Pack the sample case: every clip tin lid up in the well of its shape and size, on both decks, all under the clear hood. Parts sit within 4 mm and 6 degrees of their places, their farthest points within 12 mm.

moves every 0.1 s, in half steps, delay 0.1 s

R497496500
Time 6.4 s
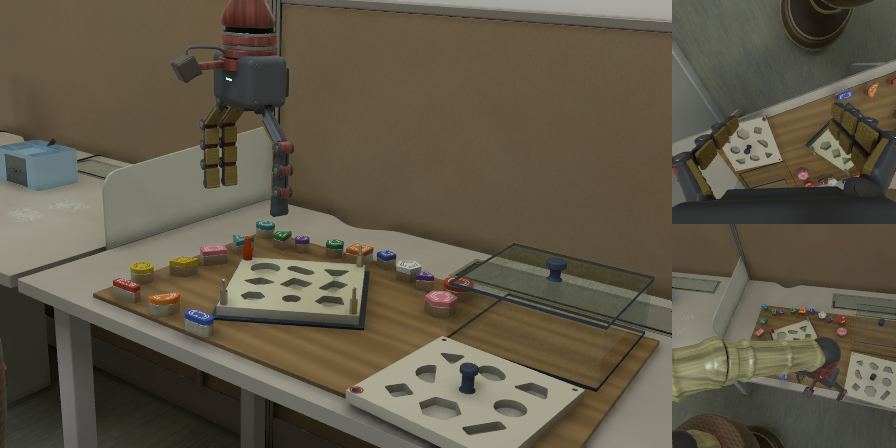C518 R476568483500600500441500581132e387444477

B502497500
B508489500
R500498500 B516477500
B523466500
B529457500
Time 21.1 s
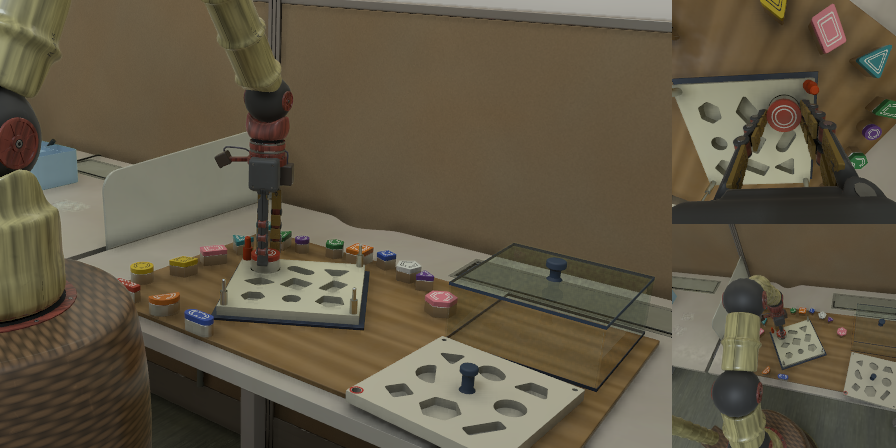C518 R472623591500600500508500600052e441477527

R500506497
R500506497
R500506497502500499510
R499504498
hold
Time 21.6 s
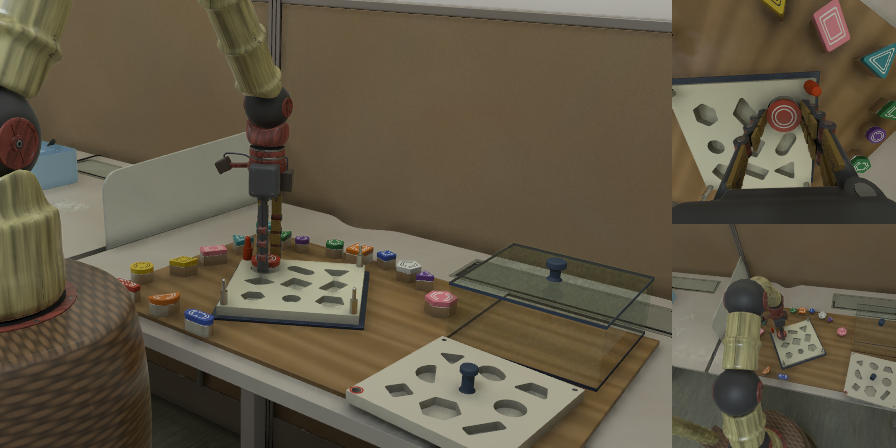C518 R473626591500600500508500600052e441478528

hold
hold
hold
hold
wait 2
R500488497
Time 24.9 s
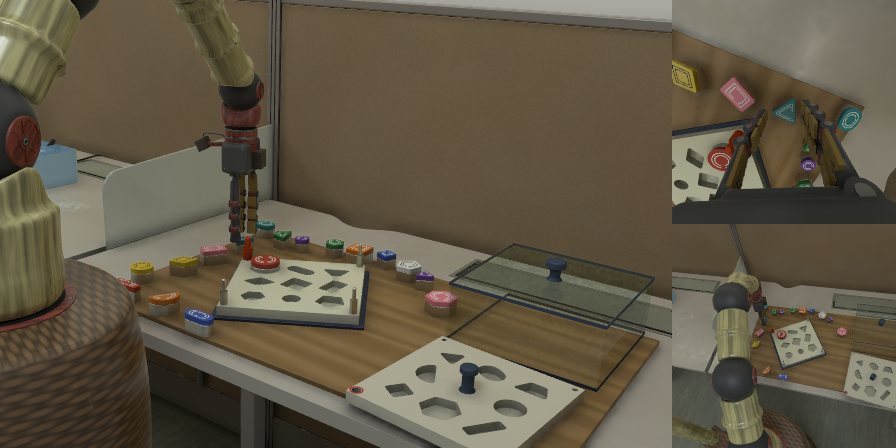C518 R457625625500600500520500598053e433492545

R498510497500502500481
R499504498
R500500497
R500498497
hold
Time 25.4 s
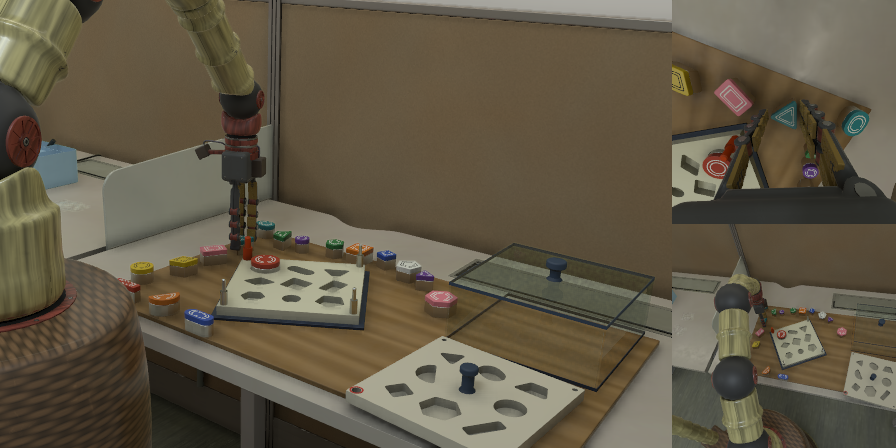C518 R457628625500600500521500598047e433493545

hold
hold
R499496498500500500494
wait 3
R502486496
R504476492
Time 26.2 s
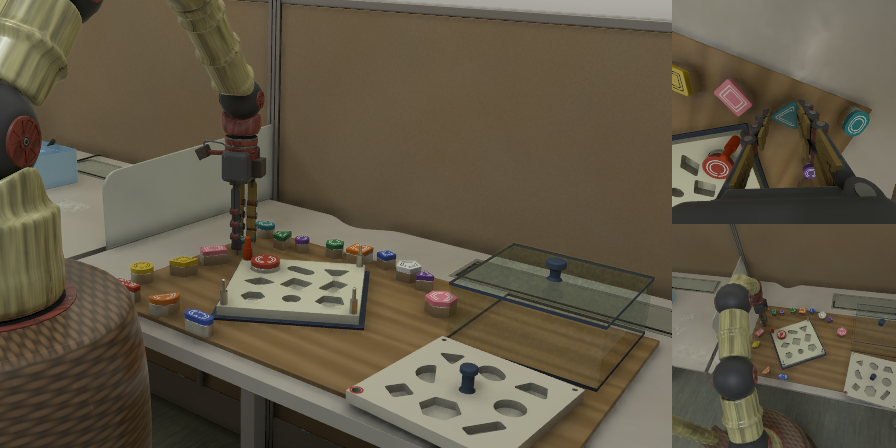C518 R457628625500600500521500598039e433494545

R516462484502498499500
R532456472500496500500
R553460457500496500500
R567472445500494500500
R575486437500494500500
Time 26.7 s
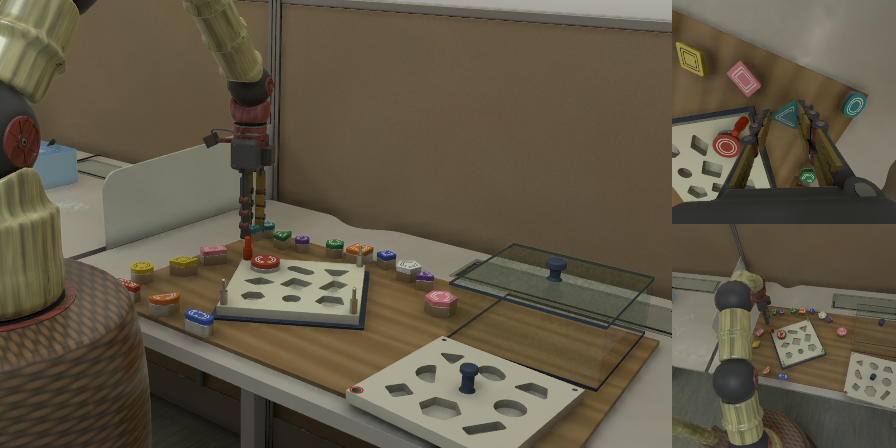C518 R463620620500600500519500598039e436487540

R578492437498494501500
R578496437497494500500
R575498437499494498500
R575496437499494498500
R575494437500494500500
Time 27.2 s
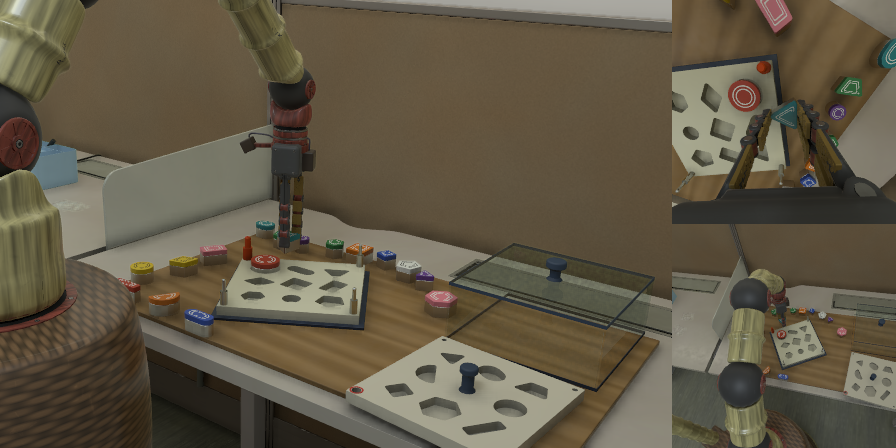C518 R483619605499600500513500599039e446483532

R575496437500494500500
R573498441499494498500
R560500453499494498500
R543504464
R522506479
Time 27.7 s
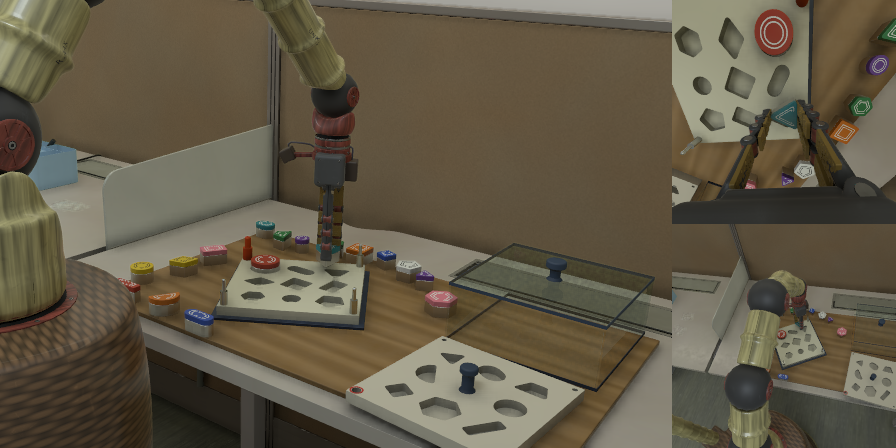C518 R502619590499600500508500600039e456482525

R507504490
hold
R499498496
hold
hold
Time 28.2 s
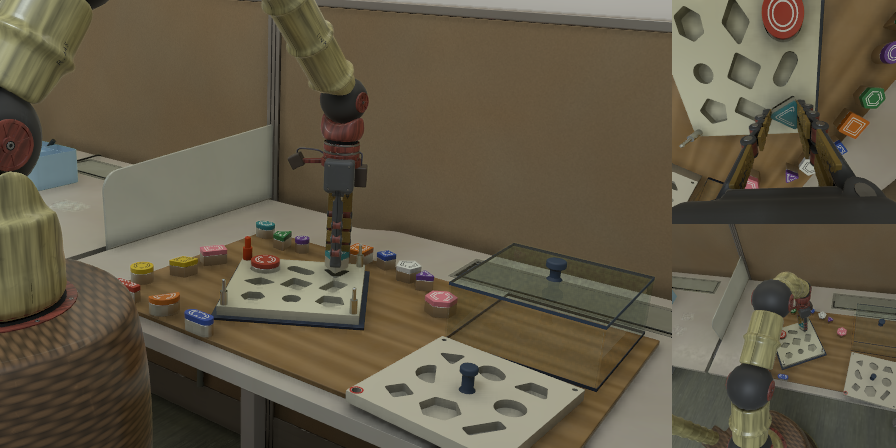C518 R505621587500600500507500600039e458483524

hold
R500500497
R500506497
R500508497
R499508498
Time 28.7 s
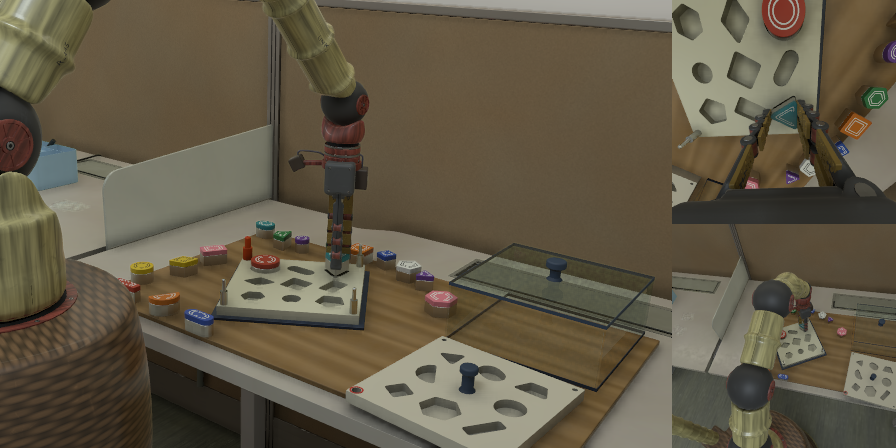C518 R506622587500600500508501600039e458483524

R499506498
R498508497
R500508497
R500506497500500500510
R500502497500500500509
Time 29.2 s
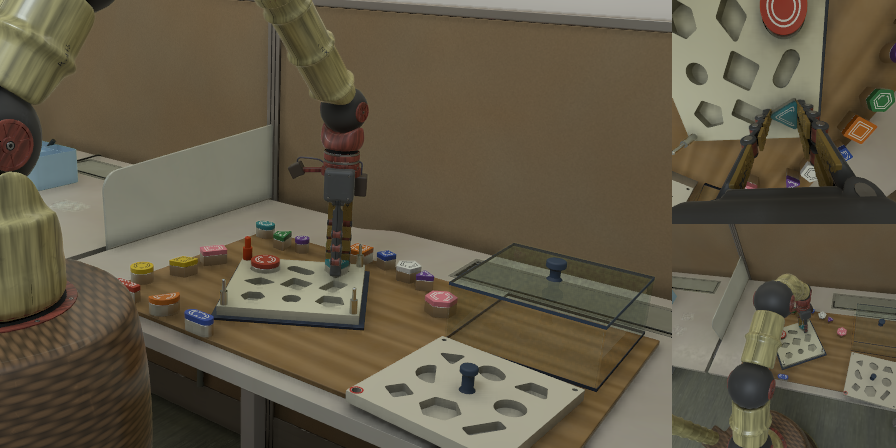C518 R506625587500600499508501600039e459485525

R499500498
hold
hold
hold
hold
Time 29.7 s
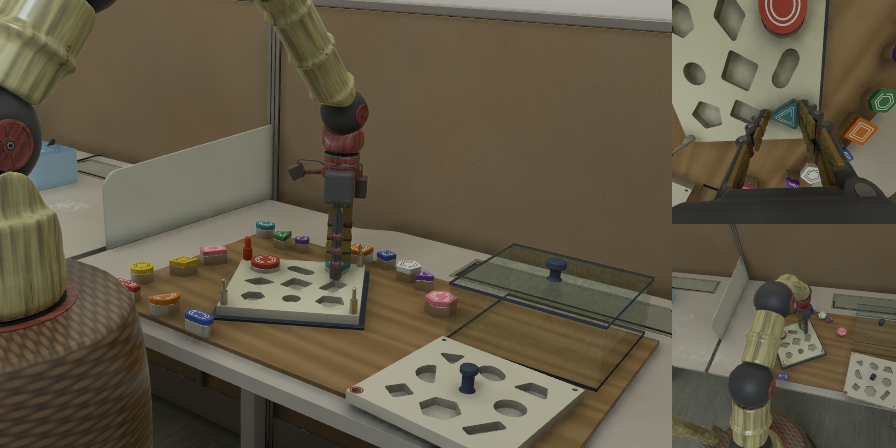C518 R506626587500600499508501600048e459486526

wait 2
R499486496
R499474496
R500458497
R502448499502498499511
R508446501
R518452504500498500500
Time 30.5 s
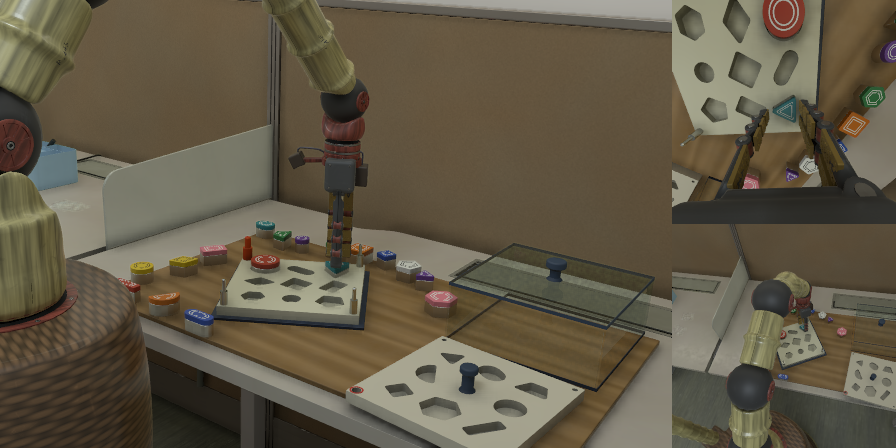C518 R506618587500600500507500600048e457480522

R539470509498496501500
R559484514500494500500
R574496518500492500500
R581498521500492500500
R581508521500492500500
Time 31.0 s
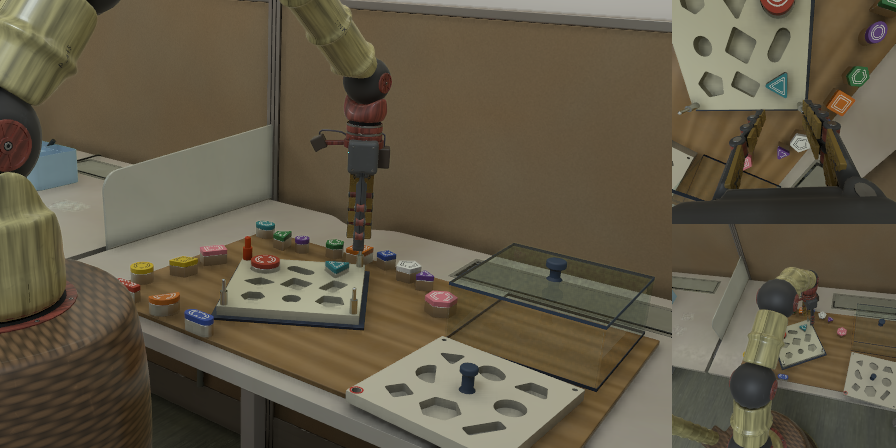C518 R517613591500600500503500600059e462484524

R579518522502492499500
R573528520502492499500
R560532516502494499500
R540528508502496499500
R521518502
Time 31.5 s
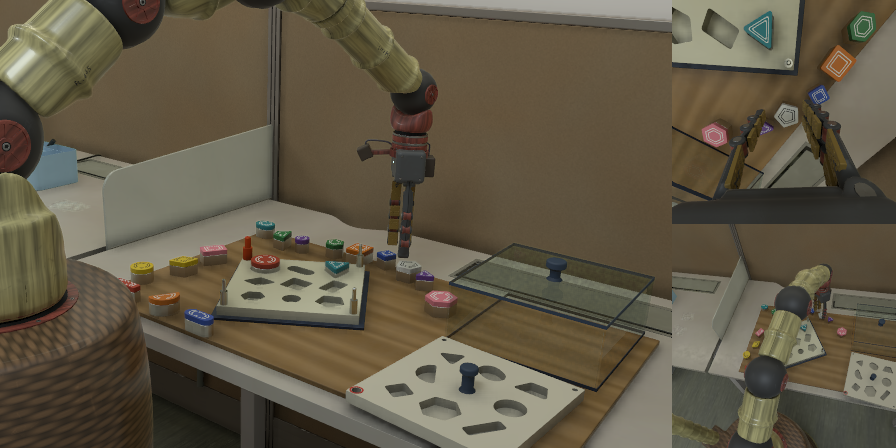C518 R537619597499600499496501600059e474500528

R507504500
hold
hold
R498506497
R498514497
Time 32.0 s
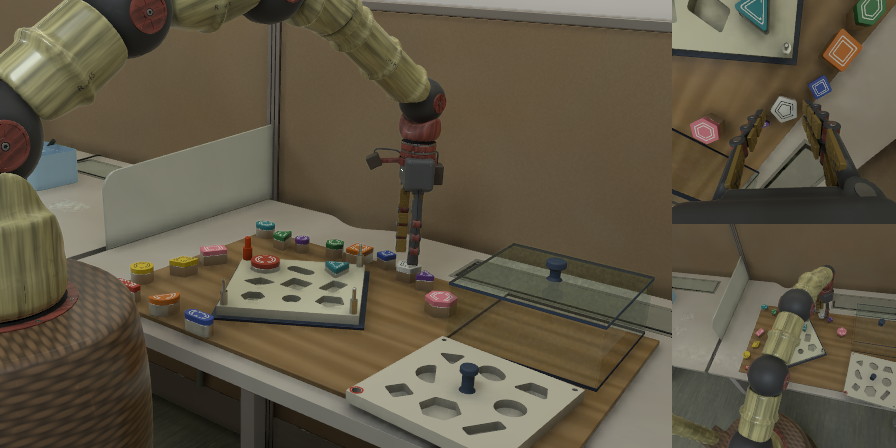C518 R540621597500600500495500600059e475504529

R498520497
R499520498
R498516497
R499510496502500499481
R499504496
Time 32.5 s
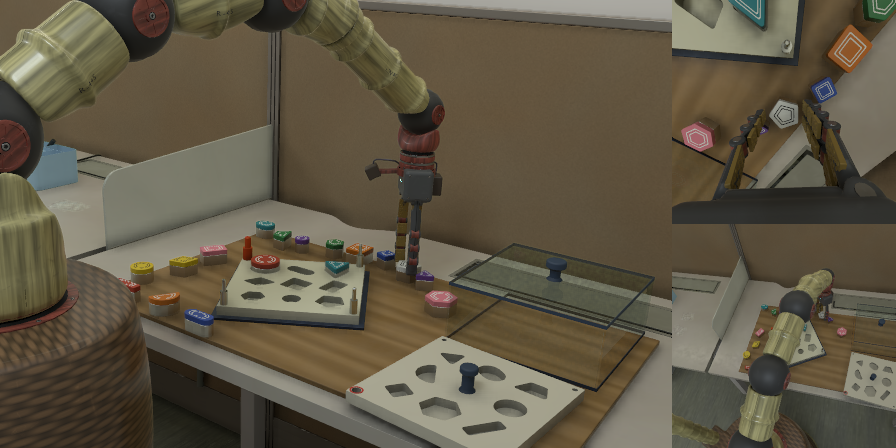C518 R540627597500600500495500600059e476507530

hold
R499498498
hold
hold
hold
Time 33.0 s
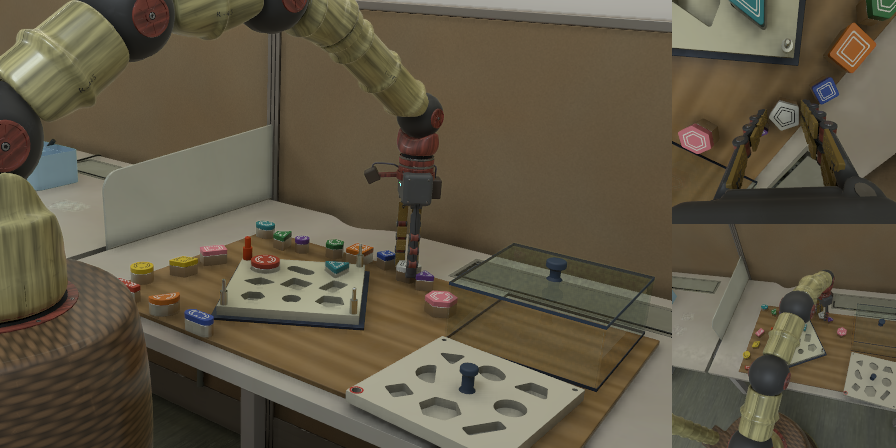C518 R540628597500600500495500600049e476507530

hold
hold
R499488496500500500494
R499476496
R499462498
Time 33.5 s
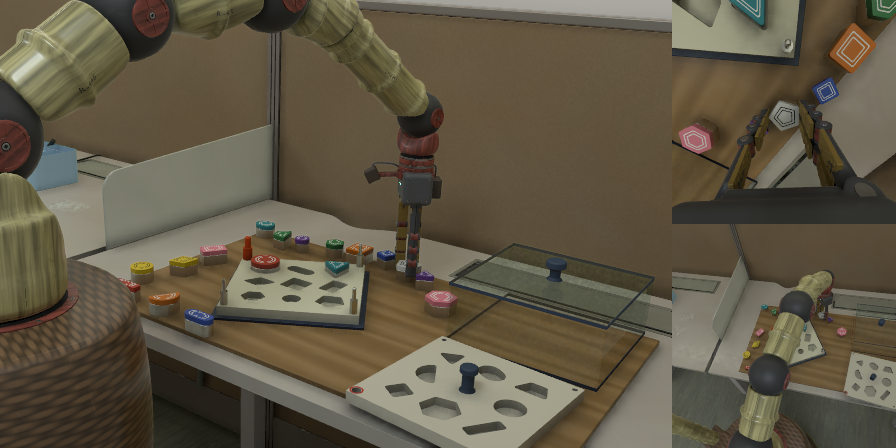C518 R540627597500600500495500600045e476507530

R497456495
R487460485
R476470470500504500500
R456482448500508500500
R440490430500510500500
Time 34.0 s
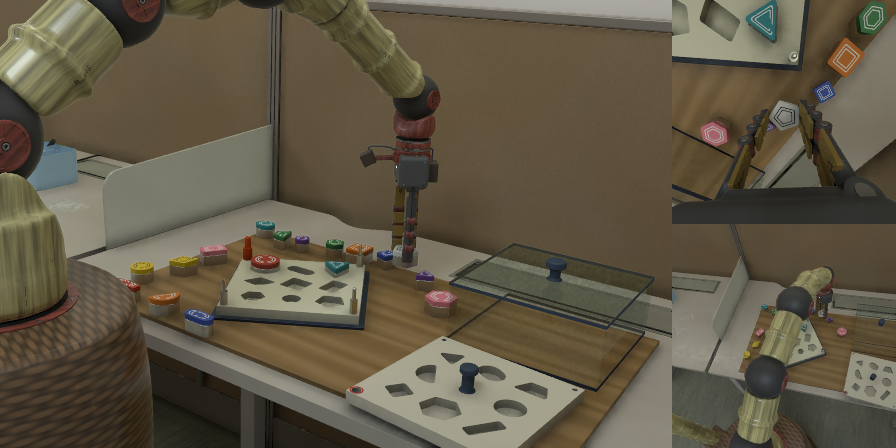C518 R536619594501600501497499600045e473499527

R429496418498512501500
R426496413498514501500
R426498413500514503500
R426498413500512503500
R427496414498512501500
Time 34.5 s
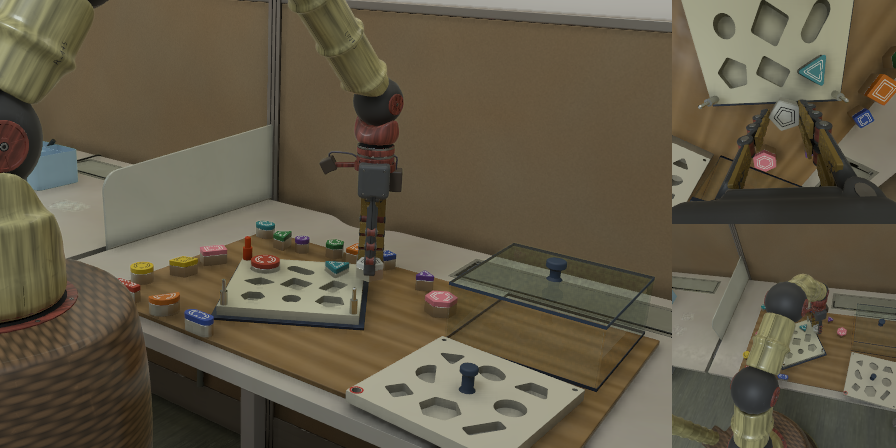C518 R518619573500600501508499600045e464481516

R429498418498512501500
R443500433498512501500
R457506450498508501500
R478506472498504501500
R491506487
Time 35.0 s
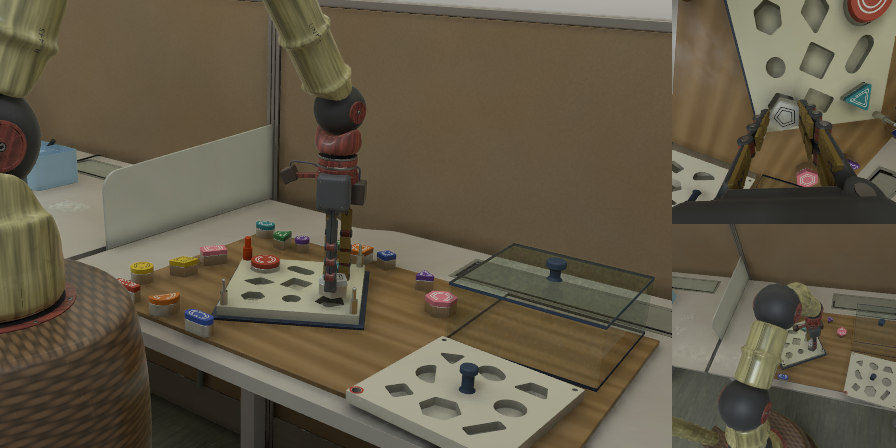C518 R503620555500600500517500599045e456471507

hold
hold
hold
hold
hold
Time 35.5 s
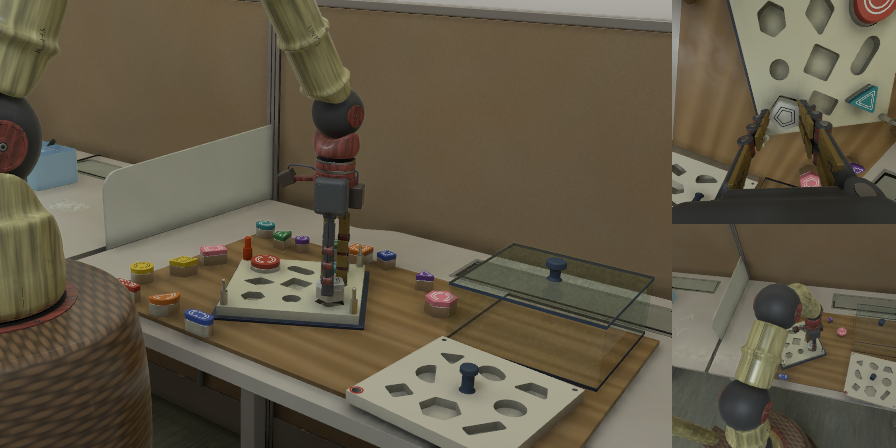C518 R503621555500600500517500598045e456471507

R499502498
R499506498
R499508498
R500506497
R500506497
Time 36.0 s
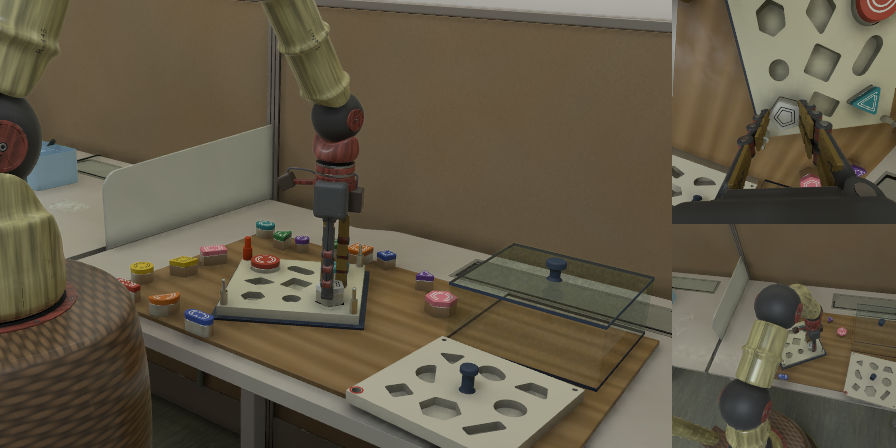C518 R503623555500600500517500598045e457472508

R500508497
R499508498
R498508497502500499510
R499504498502500499509
R500500497
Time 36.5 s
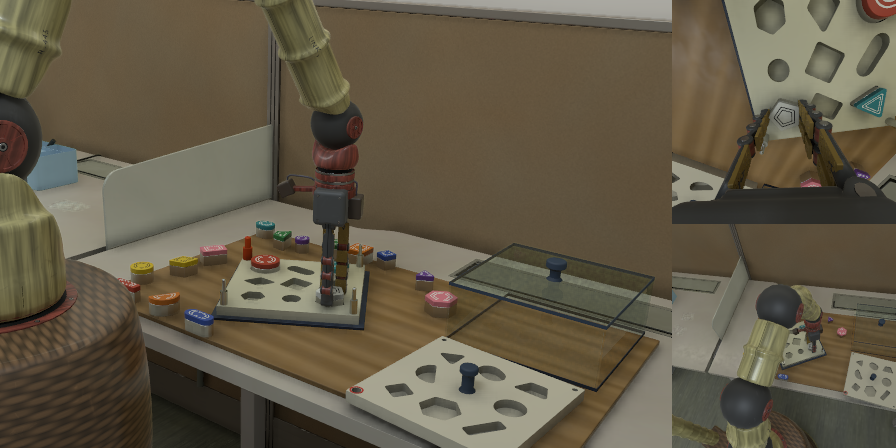C518 R503626555500600500517500598045e458473509

hold
hold
hold
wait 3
R499488498
R499476498
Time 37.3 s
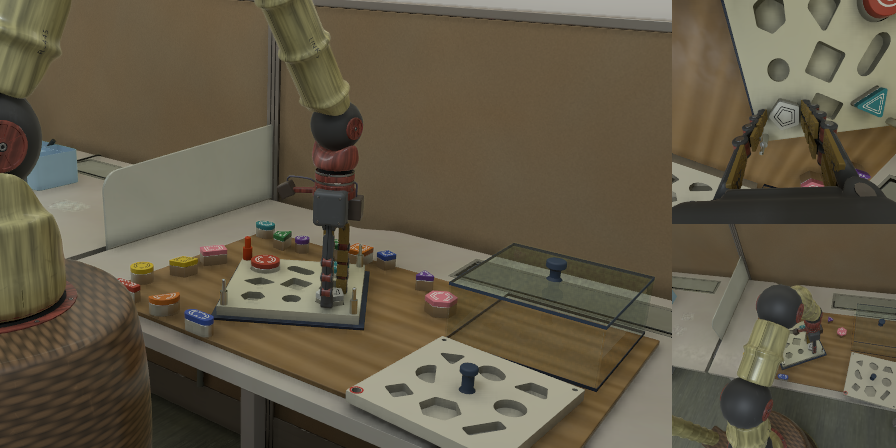C518 R503626555500600500517499598054e458474509

R499458498
R501448502
R506446518500504500500
R509456537498508501500
R515470563498512501500
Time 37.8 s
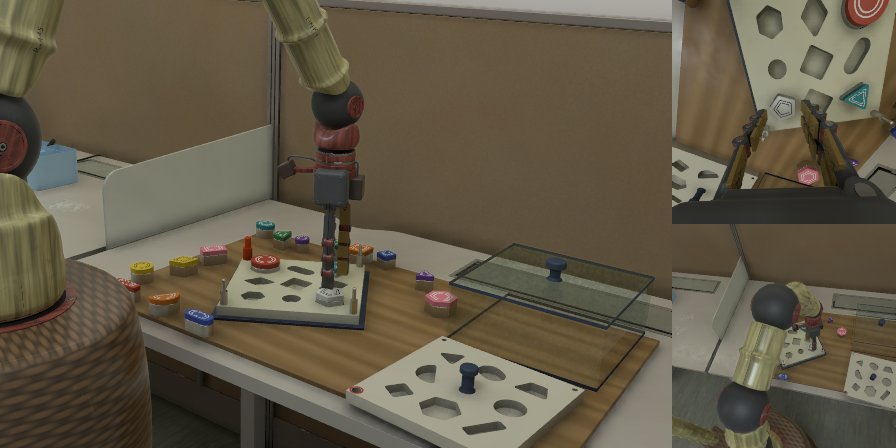C518 R503616557501600501518499598054e455469506

R518484581501516502500
R520494591501518502500
R522496593500518500500
R520496594502516499500
R519496592502518499500
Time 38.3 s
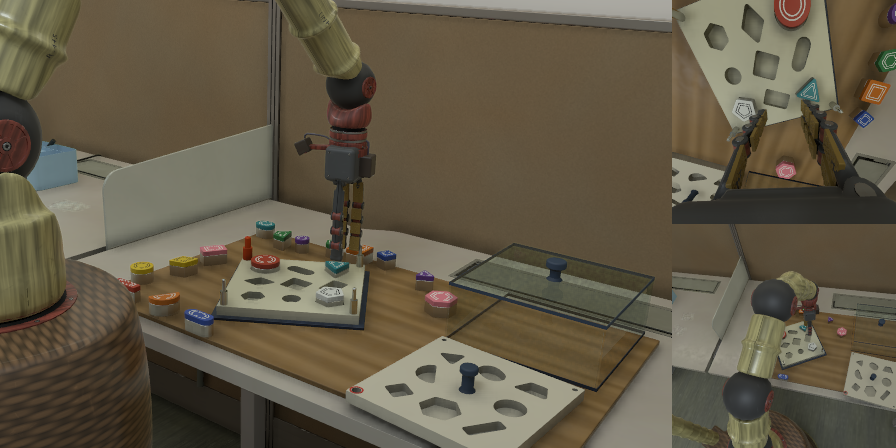C518 R508613578500600499532501595054e457475516

R520496591502518499500
R522500593502518499500
R522508593503518500500
R520518591503518500500
R519528582502514499500
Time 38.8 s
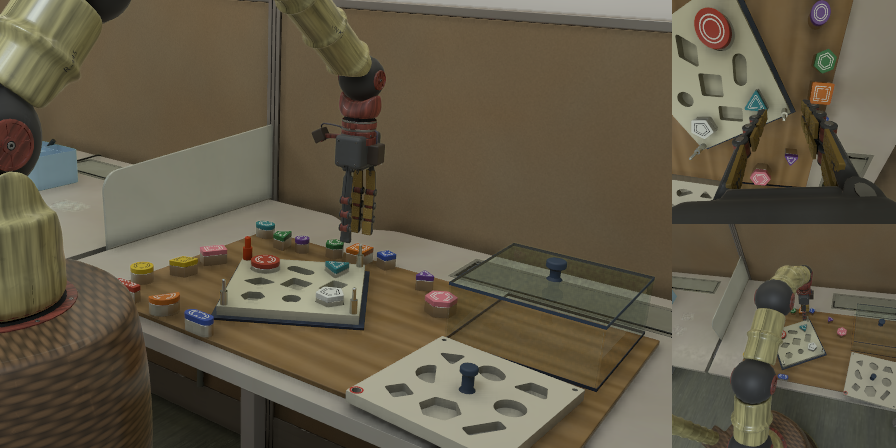C518 R514614602500600499547501589054e460489530

R514532568502512499500
R510528545503510498500
R505518521
R501504504
R500498497
